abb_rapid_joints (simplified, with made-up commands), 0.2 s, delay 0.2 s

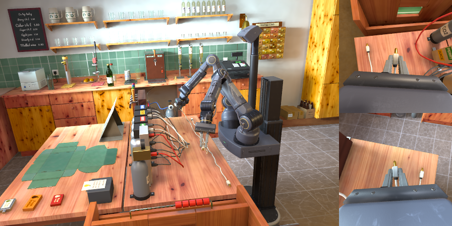R joints 12 17 -11 114 -75 41 106, 408 -477 135, 17 -54 -82, -95 -30 0, 15. L joints -63 63 -105 122 44 35 21, 399 371 195, 24 52 -82, 96 -27 11, 15. Torso joints 496. Base. Camera 685 1579 823, -9 -94 -33, -99 11 -5
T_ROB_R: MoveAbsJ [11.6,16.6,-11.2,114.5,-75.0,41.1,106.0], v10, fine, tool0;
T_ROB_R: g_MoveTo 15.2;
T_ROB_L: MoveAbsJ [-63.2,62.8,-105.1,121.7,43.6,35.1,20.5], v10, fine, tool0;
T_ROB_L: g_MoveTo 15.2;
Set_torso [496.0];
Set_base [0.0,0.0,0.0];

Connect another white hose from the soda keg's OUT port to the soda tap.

T_ROB_R: MoveAbsJ [13.3,14.6,-9.0,110.4,-70.1,37.4,89.6], v100, fine, tool0;
T_ROB_R: g_MoveTo 0.2;
T_ROB_L: MoveAbsJ [-79.7,65.3,-110.1,120.8,42.6,42.6,22.3], v400, fine, tool0;
T_ROB_L: g_MoveTo 0.2;
